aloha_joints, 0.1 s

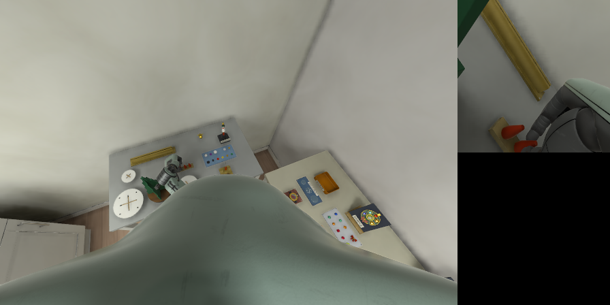R joints -47 2 92 -29 -60 18, 494 308 843, 21 -24 -95, 86 50 6, 0, tips 19 43 148, 22 69 150, 8 52 84, -13 49 74. Torso joints 765. Base. Camera 96 0 1728, 49 0 -87, -1 -100 0
[-0.813, 0.027, 1.609, -0.507, -1.043, 0.314, 0.00, 0.019, 0.043, 0.148, 0.022, 0.069, 0.150, 0.008, 0.052, 0.084, -0.013, 0.049, 0.074, 0.765, 0.000, 0.000, 0.000]

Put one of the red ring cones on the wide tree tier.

[-0.813, 0.027, 1.633, -0.501, -1.063, 0.301, 0.00, 0.020, 0.052, 0.145, 0.022, 0.061, 0.147, 0.008, 0.052, 0.080, -0.013, 0.050, 0.071, 0.765, 0.000, 0.000, 0.000]
